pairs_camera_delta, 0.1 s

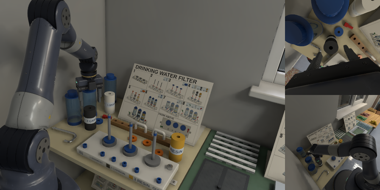R -242 30 1102, -4 90 44, 87 -18 46, 74. Base. Camera 686, 6 -89 -45

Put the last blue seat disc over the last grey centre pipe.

position x=-5 y=+10 z=+7 rotation rx=+0.9 ry=-1.2 rz=+0.4 | base forward=+0 left=+0 turn_left=+0.0
